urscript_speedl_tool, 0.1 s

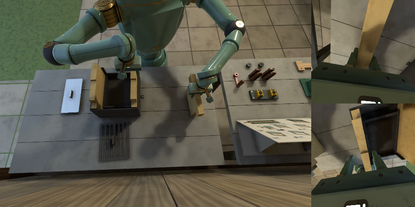R -116 660 390, 1 100 -1, -100 1 -4, 52. L 227 799 344, 0 100 0, -99 0 -11, 30. Base. Camera 1645, 0 94 35, 100 0 0

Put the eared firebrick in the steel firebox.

speedl(in_tool([0.000, 0.000, 0.000, 0.00, 0.00, 0.00]), a=5) # right
rq_move(135) # right
speedl(in_tool([0.013, 0.017, -0.187, 0.02, 0.06, 0.27]), a=5) # left
rq_move(209) # left
set_base([0.000, 0.000, 0.00])
